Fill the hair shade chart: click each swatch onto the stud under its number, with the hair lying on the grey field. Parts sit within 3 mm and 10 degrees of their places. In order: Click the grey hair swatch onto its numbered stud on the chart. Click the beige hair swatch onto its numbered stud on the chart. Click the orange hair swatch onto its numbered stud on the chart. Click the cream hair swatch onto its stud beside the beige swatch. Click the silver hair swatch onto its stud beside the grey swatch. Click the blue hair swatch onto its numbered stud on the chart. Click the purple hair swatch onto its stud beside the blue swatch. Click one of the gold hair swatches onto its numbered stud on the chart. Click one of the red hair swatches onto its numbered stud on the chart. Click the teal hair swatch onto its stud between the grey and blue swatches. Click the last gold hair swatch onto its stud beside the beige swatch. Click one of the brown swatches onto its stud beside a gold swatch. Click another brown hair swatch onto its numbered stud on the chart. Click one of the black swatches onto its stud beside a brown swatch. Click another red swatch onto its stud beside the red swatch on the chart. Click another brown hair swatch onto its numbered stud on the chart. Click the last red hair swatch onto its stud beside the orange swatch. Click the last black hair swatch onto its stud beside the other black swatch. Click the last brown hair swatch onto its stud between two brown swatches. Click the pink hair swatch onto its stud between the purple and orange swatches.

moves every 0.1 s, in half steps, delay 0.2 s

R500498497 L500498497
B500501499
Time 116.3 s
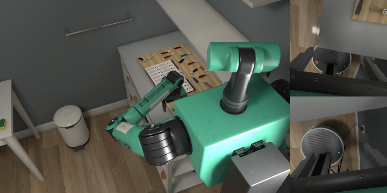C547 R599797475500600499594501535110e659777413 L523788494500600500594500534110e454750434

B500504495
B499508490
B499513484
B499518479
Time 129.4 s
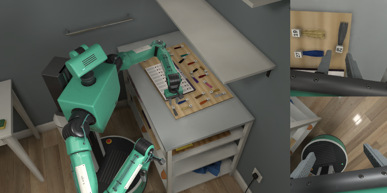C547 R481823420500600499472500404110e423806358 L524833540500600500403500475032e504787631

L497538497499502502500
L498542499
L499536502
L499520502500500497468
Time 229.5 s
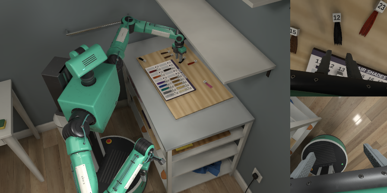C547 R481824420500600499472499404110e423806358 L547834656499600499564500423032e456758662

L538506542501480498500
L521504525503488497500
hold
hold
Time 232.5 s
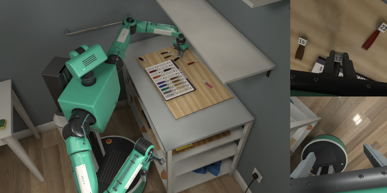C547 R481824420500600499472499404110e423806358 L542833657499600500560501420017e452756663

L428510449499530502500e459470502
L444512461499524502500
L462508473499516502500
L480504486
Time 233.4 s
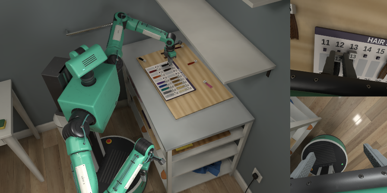C547 R481824420500600499472499404110e423806358 L525836645498600499539500408017e441748663

L498512499
L498516499
L498514499
L498514499
L498518499
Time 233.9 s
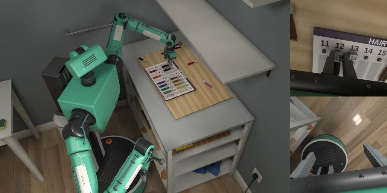C547 R481824420500600499472499404110e423806358 L525839645498600499539500408017e442749663

L498522499
L498526499
L498528499
hold
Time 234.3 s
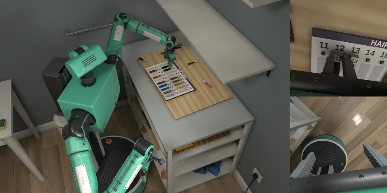C547 R481824420500600500472500404110e423806358 L525841645498600499539500408017e443749663

L498518499
L498506499
L498500499
L498494499
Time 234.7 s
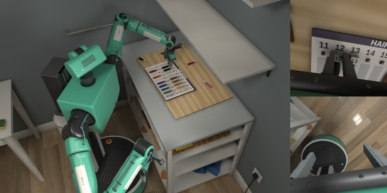C547 R481824420500600499472500404110e423807358 L525841645498600499539500408017e443749663

L498492499
hold
hold
L498492499500500500510
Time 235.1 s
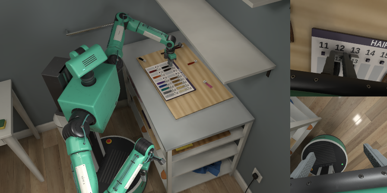C547 R481824420500600499472499404110e423806358 L525841645498600499539500408017e443749663

L498492499500500500508
hold
hold
L497498500
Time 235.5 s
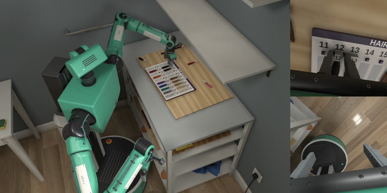C547 R481824420500600499472499404110e423806358 L526840645497600499539500408025e443749663

L497486500
L498474499
L502470504
L506472515500502500507
L518480541501504498500
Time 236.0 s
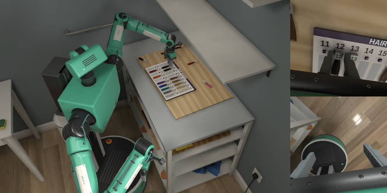C547 R481824420500600499472499404110e423806358 L526837645498600499539500408025e442748663

L533490570501506498500
L546498594501506498500
L555500612501508498500
L559498623501508498500
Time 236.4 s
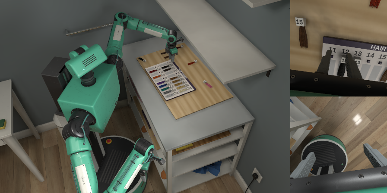C547 R481824420500600499472499404110e423806358 L531834656498600499535500407032e445750663

L558498620500508497500
L559498623501508498500
L557500619503508497500
L550506602503508497500
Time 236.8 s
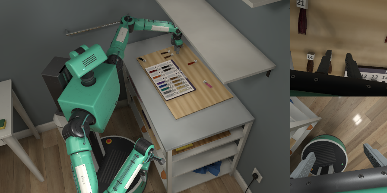C547 R481824420500600499472499404110e423806358 L542834679499600499531499405032e454757662

L539510580
L524508552503504500500
L511506525
L502502510
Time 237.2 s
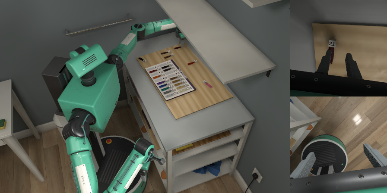C547 R481824420500600499472499404110e423806358 L554836703500600499525499403032e475772655

hold
hold
hold
L498504499
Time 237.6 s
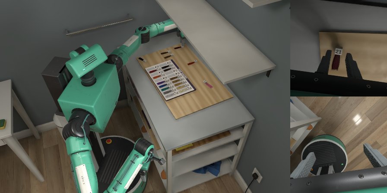C547 R481824420500600499472499404110e423806358 L555837705500600500524500403032e477773654

L498514499
L498524499e508502494
L498526499
L498518499
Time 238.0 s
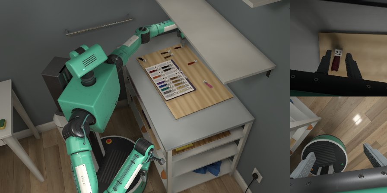C547 R481824420500600499472499404110e423806358 L555838705500600500524500403032e478774653

L498512499500500500468
hold
hold
hold
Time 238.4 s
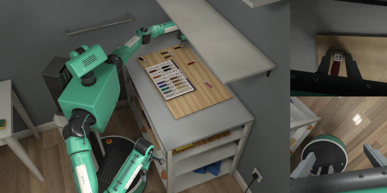C547 R481824420500600499472499404110e423806358 L555843705500600500525500403018e480774653

hold
L497494497
L497490497
L496476499
L497462497
L492454494
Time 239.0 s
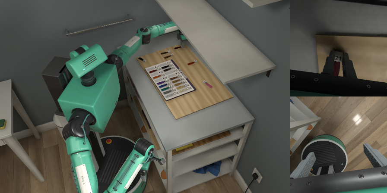C547 R481824420500600499472499404110e423806358 L555842705500600500524500403017e479774653

L483456486
L464468465501498498500
L444480442500496500500
L422488419497494500500
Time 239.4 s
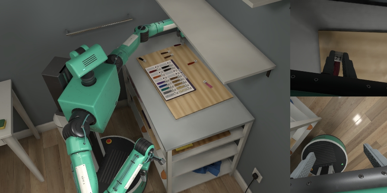C547 R481824420500600499472499404110e423806358 L553834703500600501525501403017e469768658

L409494403497494500500
L402498393499494502500
L400500392499492502500
L398500391496492502500
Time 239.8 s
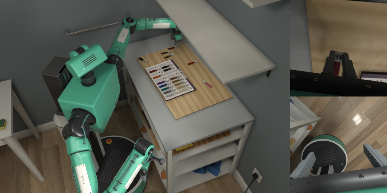C547 R481824420500600499472499404110e423806358 L539832688500600501528501404017e452755663

L399500394496494502500e421448494
L400500395499494502500e427456491
L405502399499492502500e437460488
L416506411e452468488
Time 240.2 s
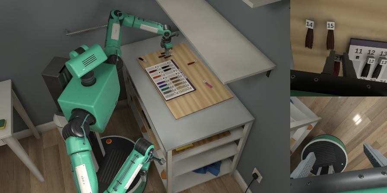C547 R481824420500600499472499404110e423806358 L518833665499600501533501406017e433741662

L432510429499496502500
L456512455499496502500
L477510475
L491504489
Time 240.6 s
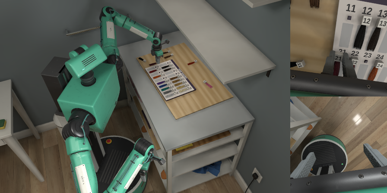C547 R481824420500600499472499404110e423806358 L499834644498600500538501407017e421733660

L497500497
hold
hold
L500506500
L500512500500498500500
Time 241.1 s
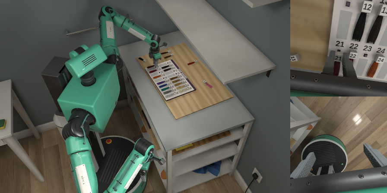C547 R481824420500600499472499404110e423806358 L498836643498600500538501408017e421733659

L500514500
L497514500
L497516500
L498518499
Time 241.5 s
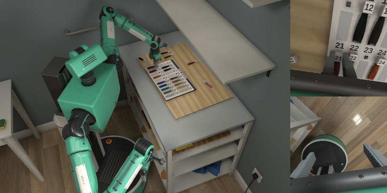C547 R481824420500600499472499404110e423806358 L498838643498600500539501408017e422733660

L500522500
L498528499
L497530500
L497528500
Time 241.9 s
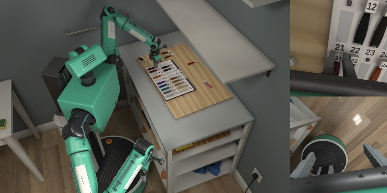C547 R481824420500600500472500404110e423806358 L498840643498600500539500408017e424734660

L497518500
L497508500
L497500500
L497494500
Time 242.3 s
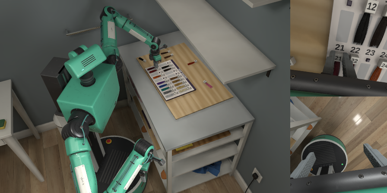C547 R481824420500600500472500404110e423806358 L498840643498600500539501408017e424734660

hold
L500492500
hold
hold
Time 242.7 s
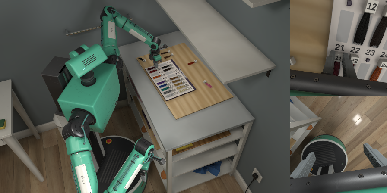C547 R481824420500600499472499404110e423806358 L498840643498600500539501408017e423734660

L498494499500500500510
L497494497500500500508
hold
hold
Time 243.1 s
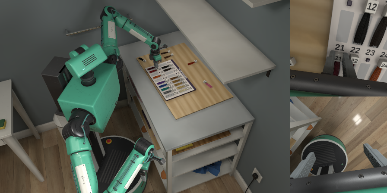C547 R481823420500600499472499404110e423806358 L498840643498600500539501408021e423734660

L500496500
L497488500
L497478500
L500472506
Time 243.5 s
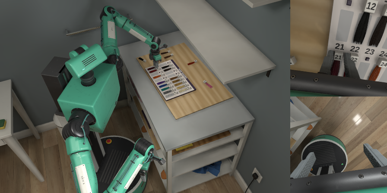C547 R481824420500600499472499404110e423806358 L498840643498600500539501408025e423734660

L508472515500502500507e489504501
L525482542500504497500
L540494570500506497500
L558500596500508500500
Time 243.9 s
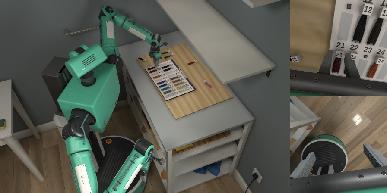C547 R481824420500600499472499404110e423806358 L500834645498600500538500407032e421734660

L569498613500512500500
L573500622501512498500
L571500620503512497500
L561504604503510497500
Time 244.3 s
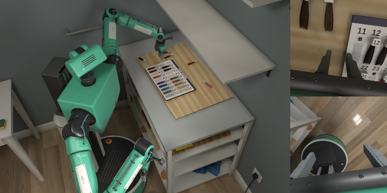C547 R481824420500600499472499404110e423806358 L511834664498600499532500405032e428738662

L550506584501508498500
L531506553501504498500
L515506526501502498500
hold
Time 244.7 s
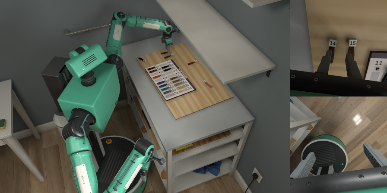C547 R481824420500600499472499404110e423806358 L526836688500600499525499403032e442749663

hold
hold
hold
L499506502501502498500
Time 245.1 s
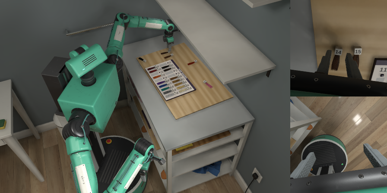C547 R481824420500600499472499404110e423806358 L527836690500600499524499403032e443749663

L499516502
L498526499
L498530499
L498522499
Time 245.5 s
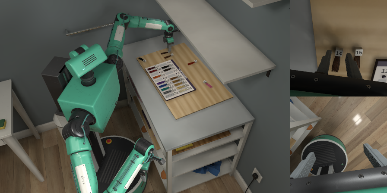C547 R481824420500600499472499404110e423806358 L527839690501600500523500403032e444750663

L498512499500500500468
L498504499
hold
hold
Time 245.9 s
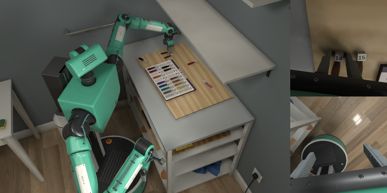C547 R481824420500600499472499404110e423806358 L527844690500600500523500403018e445751663

hold
L498496499
L498490499
L497476500
L497462497e486498501
L498454490
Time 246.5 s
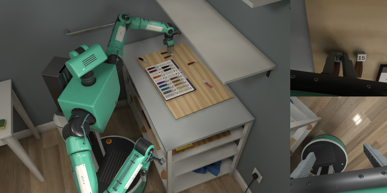C547 R481824420500600499472499404110e423806358 L527843690500600500523500403017e445751663

L498456477
L502468444502496501500
L505484407502492501500
L508492373499490502500
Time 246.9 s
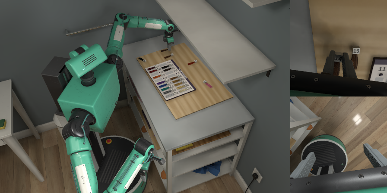C547 R481824420500600499472499404110e423806358 L527835688501600500523500403017e442749664

L510496349499490502500
L510500339499490502500
L509502343499488502500
L508506360496490502500e537532500
